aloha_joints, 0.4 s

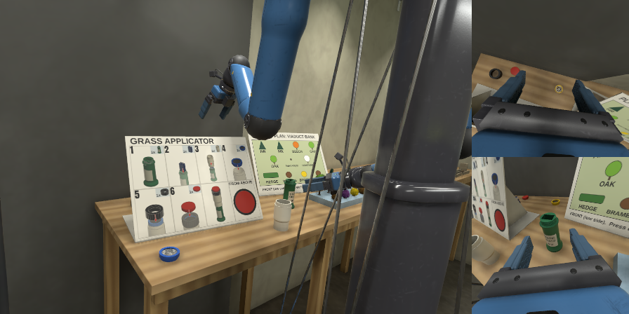R joints 0 -19 85 84 -55 73, 383 -35 99, 49 81 -31, 86 -51 0, 74. L joints 6 9 122 -16 -97 -160, 548 323 334, 50 32 -81, 54 -84 0, 94. Torso joints 845. Base. Camera -559 440 372, 96 -19 -18, -18 -98 7
[0.101, 0.156, 2.121, -0.273, -1.692, -2.792, 1.00, 0.006, -0.325, 1.475, 1.461, -0.965, 1.274, 0.79, 0.845, 0.000, 0.000, 0.000]

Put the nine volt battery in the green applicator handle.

[0.101, 0.157, 2.119, -0.273, -1.692, -2.792, 1.00, -0.069, -0.280, 1.392, 1.521, -0.895, 1.230, 0.79, 0.845, 0.000, 0.000, 0.000]
